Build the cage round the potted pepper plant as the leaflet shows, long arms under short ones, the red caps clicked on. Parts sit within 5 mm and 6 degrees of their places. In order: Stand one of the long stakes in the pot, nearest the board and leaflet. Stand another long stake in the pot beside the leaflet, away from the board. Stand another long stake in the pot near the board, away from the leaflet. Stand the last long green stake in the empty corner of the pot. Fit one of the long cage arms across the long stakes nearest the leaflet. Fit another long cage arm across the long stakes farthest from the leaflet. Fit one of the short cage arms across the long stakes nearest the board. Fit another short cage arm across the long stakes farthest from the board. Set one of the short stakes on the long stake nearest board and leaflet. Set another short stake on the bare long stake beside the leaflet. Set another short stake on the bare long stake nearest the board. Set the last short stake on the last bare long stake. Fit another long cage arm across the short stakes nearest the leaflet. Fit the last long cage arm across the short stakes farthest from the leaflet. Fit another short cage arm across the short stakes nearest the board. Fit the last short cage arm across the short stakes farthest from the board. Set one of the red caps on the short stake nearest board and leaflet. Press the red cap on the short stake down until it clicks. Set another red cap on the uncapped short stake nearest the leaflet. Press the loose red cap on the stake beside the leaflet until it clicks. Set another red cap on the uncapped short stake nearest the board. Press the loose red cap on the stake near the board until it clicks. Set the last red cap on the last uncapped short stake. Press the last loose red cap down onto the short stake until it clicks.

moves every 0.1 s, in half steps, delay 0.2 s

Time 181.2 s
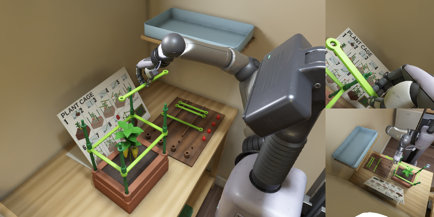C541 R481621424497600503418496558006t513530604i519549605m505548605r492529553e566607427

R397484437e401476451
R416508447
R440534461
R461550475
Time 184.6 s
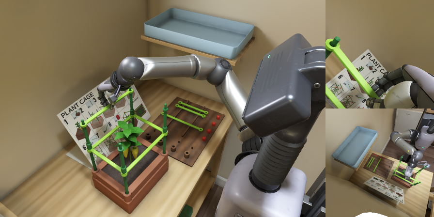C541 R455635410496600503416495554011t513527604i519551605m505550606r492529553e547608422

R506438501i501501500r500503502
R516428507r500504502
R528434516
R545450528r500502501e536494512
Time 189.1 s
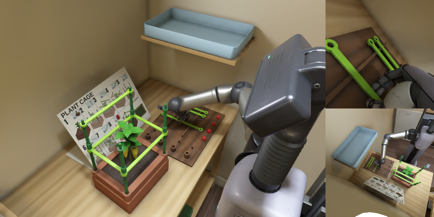C541 R527718480500600499552500585015t513526604i520553605m505553606r492533555e577639435

Rt500503500i500497500m500495499
R500498497t500504500i500496500m500494499
Ri500496500
Rt500499500i500495500m500501500
Rt500501500i501500500m500499500
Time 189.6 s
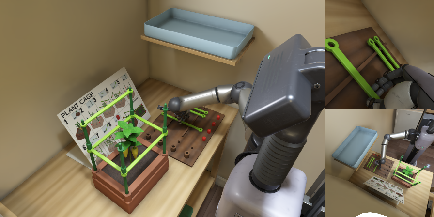C541 R527718480500600500552500585010t513527605i520550605m505549605r492533555e577639435

Rt501511497i499496499m500495498r500501499
Rt502521493i498493497m499491496r500500498
Rt503526489i498489495m499488494r500500497
Rt503524489i498488495
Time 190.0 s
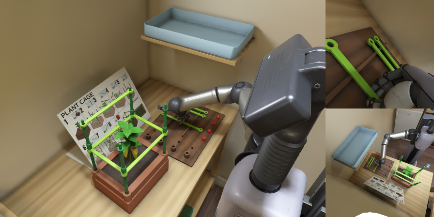C541 R527718480500600500552500585008t513529604i520549605m505549605r492534555e577639435

Ri498487495m500487494r500500498
Rr500497500
Rt502523490
hold
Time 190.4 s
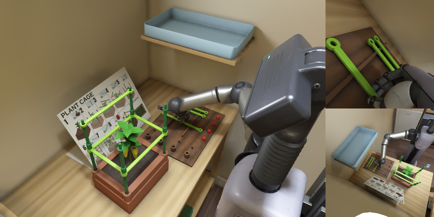C541 R527718480500600500552500585006t513530604i519549605m506549605r492533552e577639435

Rm497487493r500498501
Rr500498502
hold
hold
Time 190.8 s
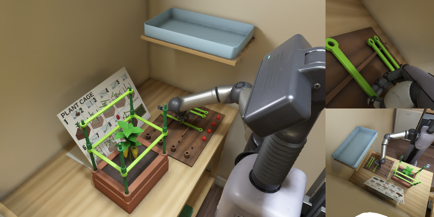C541 R527718480500600499552500585006t513529604i519548605m508548605r492529554e577639435

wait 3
R500478497
R500452497503498500500
R501416489503488500500
R502390477503476500500
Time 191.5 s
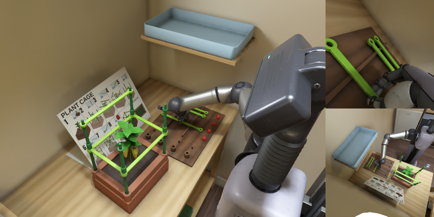C541 R527716480500600500552500585006t513529604i519548605m508548605r492529555e578638435

R507374461502466499500
R510370448502462499500
R507374442502460499500
R503378441502460499500
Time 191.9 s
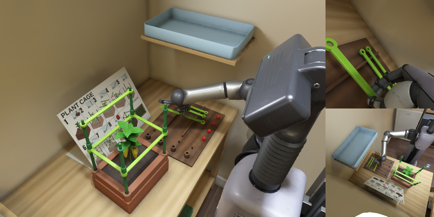C541 R527699476500600501540499592006t513529604i519548605m508548605r492529555e590634433

R496382441502460499500
R488386440502462499500
R478390438502462499500
R470394434500462500500
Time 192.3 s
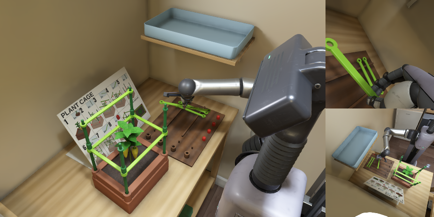C541 R528678466500600502518498598006t513529604i519548605m508548605r492529555e599634431

R461402433500464500500
R455410431500464500500
R444416427502464499500e464470509
R437418422503462500500e452464508
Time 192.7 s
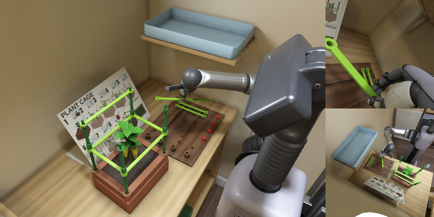C541 R523663457500600503499497600006t513529604i519548605m508548605r492529555e599631430

R429418416503460500500
R427418413501458502500
R429418409500458500500
R432418403500458500500
